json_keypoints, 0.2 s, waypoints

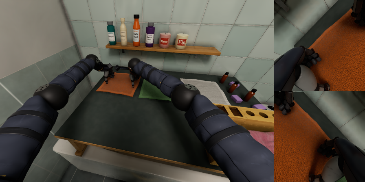R 758 27 19, 2 0 -100, 100 2 2, 62, tips 15 8 124, 21 85 125, 4 85 125, -13 85 122, -27 88 109. L 800 207 19, 3 0 -100, -94 34 -2, 62, tips 15 -8 124, 21 -85 125, 4 -85 125, -13 -86 122, -27 -88 109. Base. Head 0 40. Camera 135 0 462, 76 0 -64, 0 -100 0
{"right": {"points": [755.0, 27.5, 139.5, 717.1, 26.4, 18.5, 798.8, 28.3, 20.5], "thumb": [14.9, 8.3, 124.2], "index": [21.5, 84.9, 125.4], "middle": [3.9, 85.2, 125.5], "ring": [-12.8, 85.4, 121.9], "little": [-27.4, 88.2, 109.4]}, "left": {"points": [796.8, 206.6, 139.2, 761.5, 220.9, 18.2, 838.5, 193.1, 20.2], "thumb": [14.9, -8.3, 124.0], "index": [21.2, -85.1, 125.2], "middle": [3.7, -85.2, 125.0], "ring": [-12.8, -85.7, 121.9], "little": [-27.5, -88.4, 109.3]}, "base": [0.0, 0.0, 0.000], "head": [-0.001, 0.701]}

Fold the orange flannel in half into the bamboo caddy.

{"right": {"points": [755.2, 27.6, 135.2, 717.3, 26.5, 14.3, 799.1, 28.4, 16.2], "thumb": [15.1, 9.0, 124.2], "index": [21.4, 84.4, 125.4], "middle": [3.9, 84.7, 125.5], "ring": [-12.8, 84.9, 122.0], "little": [-27.6, 87.9, 109.4]}, "left": {"points": [796.9, 206.7, 134.9, 761.6, 221.0, 13.9, 838.9, 193.2, 16.0], "thumb": [15.0, -8.3, 123.9], "index": [21.3, -85.3, 125.2], "middle": [3.7, -84.7, 125.1], "ring": [-12.8, -85.2, 121.9], "little": [-27.3, -88.0, 109.3]}, "head": [0.001, 0.703]}
